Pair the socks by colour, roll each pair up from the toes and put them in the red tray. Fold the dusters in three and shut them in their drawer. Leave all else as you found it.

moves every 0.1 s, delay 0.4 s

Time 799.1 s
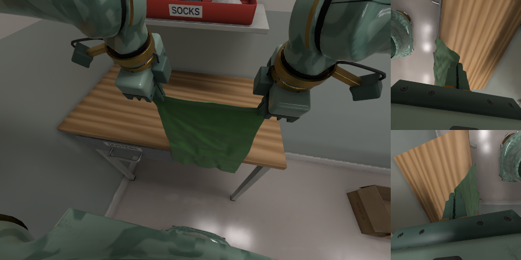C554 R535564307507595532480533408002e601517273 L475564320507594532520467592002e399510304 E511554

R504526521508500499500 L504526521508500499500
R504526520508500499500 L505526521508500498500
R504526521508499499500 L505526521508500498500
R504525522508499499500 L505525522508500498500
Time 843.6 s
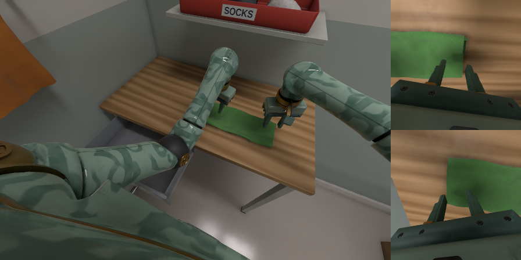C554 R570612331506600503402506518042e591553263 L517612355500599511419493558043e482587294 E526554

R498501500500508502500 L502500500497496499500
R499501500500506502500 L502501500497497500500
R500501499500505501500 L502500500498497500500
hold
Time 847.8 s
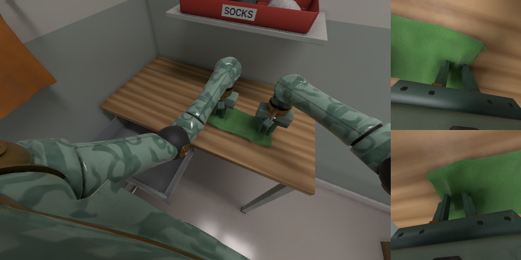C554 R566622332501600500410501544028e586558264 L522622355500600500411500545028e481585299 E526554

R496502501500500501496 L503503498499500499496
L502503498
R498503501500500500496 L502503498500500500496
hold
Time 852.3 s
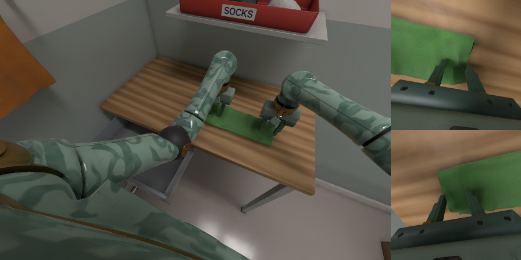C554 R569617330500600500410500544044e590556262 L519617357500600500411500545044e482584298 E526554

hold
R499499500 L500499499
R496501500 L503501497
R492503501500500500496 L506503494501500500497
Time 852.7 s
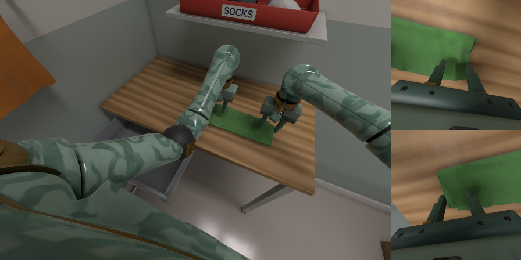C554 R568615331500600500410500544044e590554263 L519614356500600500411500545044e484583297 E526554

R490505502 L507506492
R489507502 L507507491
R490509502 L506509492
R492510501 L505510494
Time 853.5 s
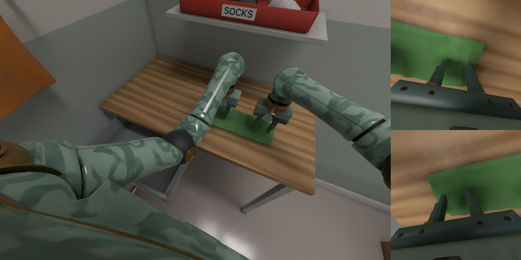C554 R563619332500600500410500544040e586557265 L523619352500600501411500545041e484585295 E526554

L500500500500500500497
L500499500500500500496
hold
L500499499500500500503
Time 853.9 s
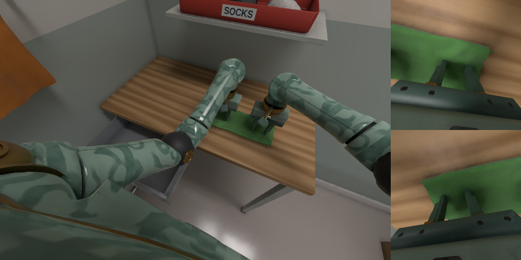C554 R562621332500600500410500544040e585558265 L524622351500600500411500545041e483586294 E526554

hold
hold
L499500500
Le496501503
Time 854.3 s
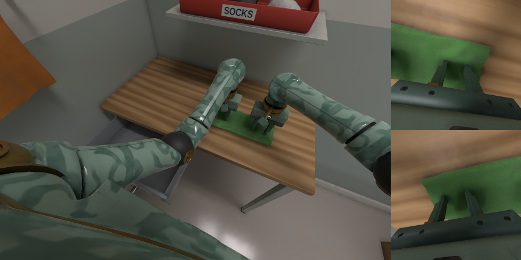C554 R562621332500600500410500544040e585558265 L524621351500600500411500545037e483586294 E526554

hold
hold
hold
hold
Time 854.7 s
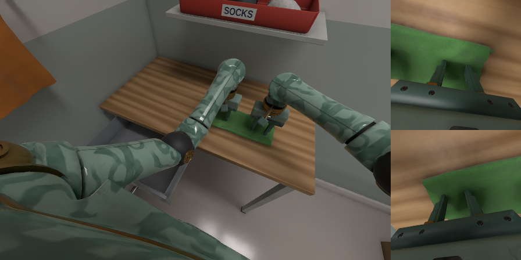C554 R562621332500600500410500544040e585558265 L524622352500600500410499545040e483586295 E526554

R499501499 L500501500
R499502499
R500502500 L500502499
R499502498 L499502497
R497502495 L497502495
R495502490 L495502491
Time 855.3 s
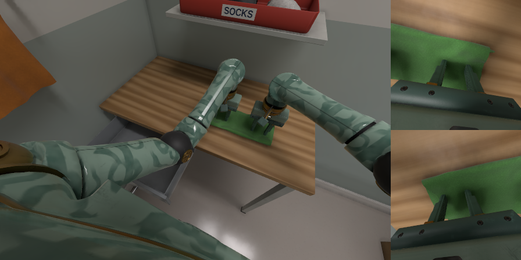C554 R562622332500600500410500544040e585558265 L524622352500600500411500545040e482586295 E526554

R493502485 L493502485
R491502480 L491502480
R489502476 L489502476
R487502473 L488502473
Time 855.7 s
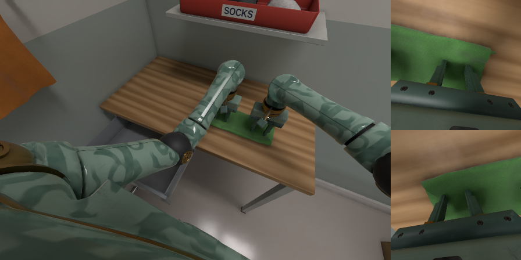C554 R561622331500600500410500545040e586559264 L523622351500600501411499545040e482588293 E526554

R487502472 L487502472
R487502471499500501500 L486502472
R500500500500500500500 L500500500500500500500
hold
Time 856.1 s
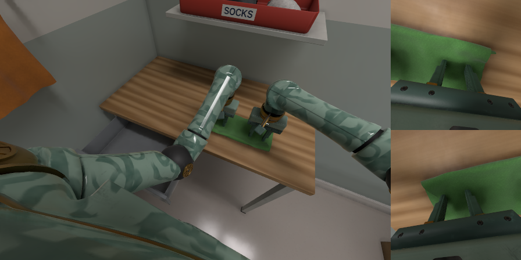C554 R557622323501600501410500545040e592559260 L519623342500600501411500545040e484594282 E526554

hold
hold
hold
L500499500
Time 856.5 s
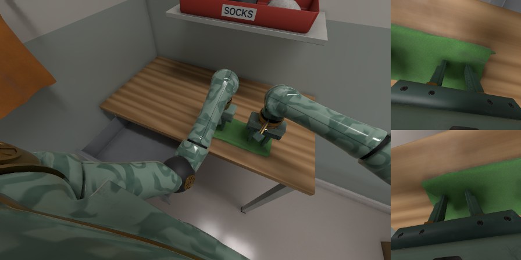C554 R556622320501600501410500544040e593559259 L518622340500600502410499544040e484594280 E526554

hold
hold
L500500499
hold
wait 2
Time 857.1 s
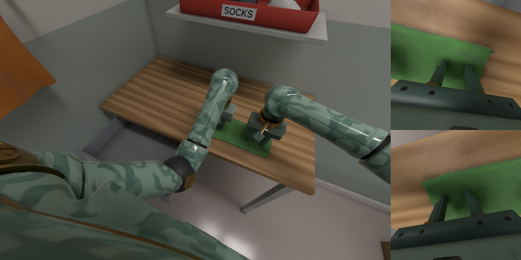C554 R556622320501600501410500544040e593559259 L518622340500600502410500545040e484594280 E526554

hold
R499495500500500500503 L500496503501500498500
R498489501499500500512 L499493508501500496500
R496485502499500501500 L497489514501500494500
R493486503500501501514 L495487517502501492500
R486489506 L492487519504501491500
R480492509500500500514 L488488521505501491500
R476495511 L485490522505501491500
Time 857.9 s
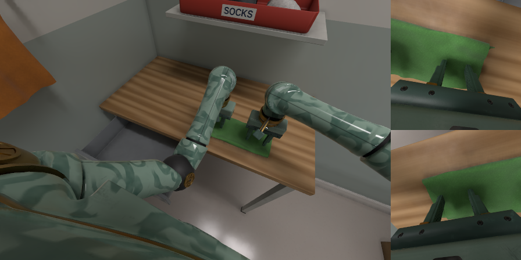C554 R555618321500600500410500544052e593557260 L517620343506600503411504545040e484594282 E526554

R476498511500500500514 L483491521505501491500
R476501511 L482492519505501491500e477507511
R477504510500500500506 L481492517505501491500
R481508508 L480492515505501492500
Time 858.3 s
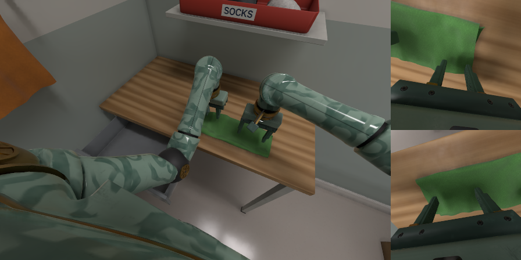C554 R548615324499600500411500545080e587555265 L513615352519598508412513547040e478595288 E526554

R488511505 L481492514505501492500
R494513502501500500500 L485494510504501494500
R497512501 L489496507503501496500
R499507500 L494498503
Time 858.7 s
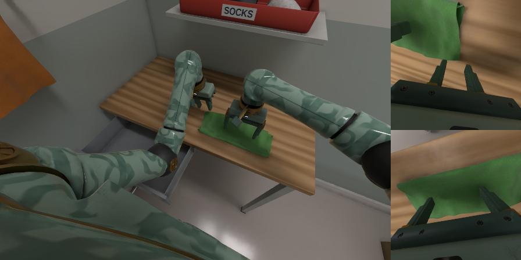C554 R539617329500600499411500545100e577556269 L505611360531594515415520549040e470597292 E526554

hold
hold
hold
hold
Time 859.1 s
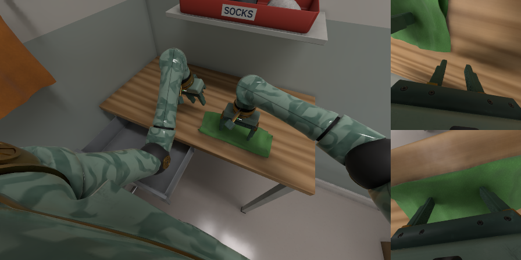C554 R537622330500600500411500545100e575558270 L500610363537591518417524551040e466598293 E526554

L499499500
R500501499
R500502499
R500502500
R499501498
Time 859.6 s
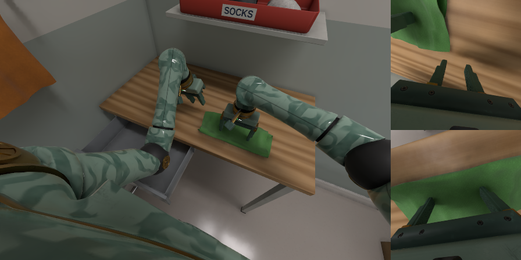C554 R537622330500600500411500545100e575558269 L500610363537591518417524551040e466598293 E526554

R497502495
R495502490
R493502484
R491502480
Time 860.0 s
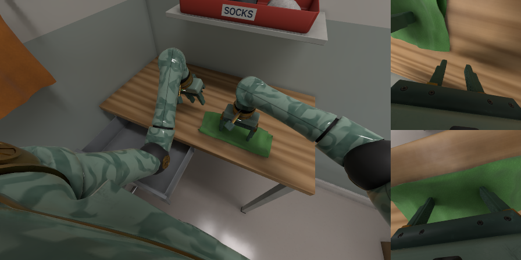C554 R537622330500600500411500545100e575559269 L500610363537591518417524551040e466598293 E526554

R490502477
R489502476
R489502476
R489502476
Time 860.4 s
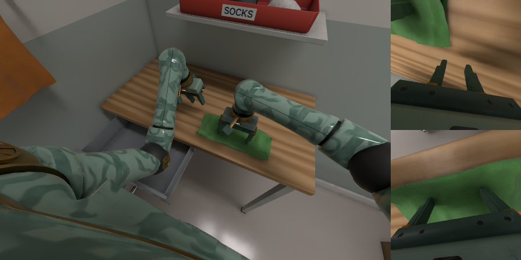C554 R534622324500600501411499545100e578559268 L500610363537591518417524551040e465598293 E526554

R491502478
R492502481
R494502486
R496502491
